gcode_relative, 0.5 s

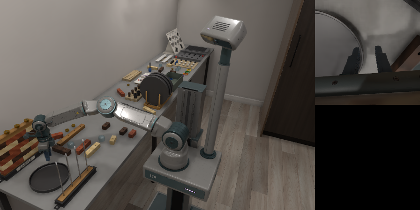R 296 -656 57, 1 0 -100, -81 -59 0, 28. Base. Camera 960 297 980, -79 -35 -50, -42 90 3

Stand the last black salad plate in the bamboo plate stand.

G91 G1 X-0.1 Y0.7 Z-7.9
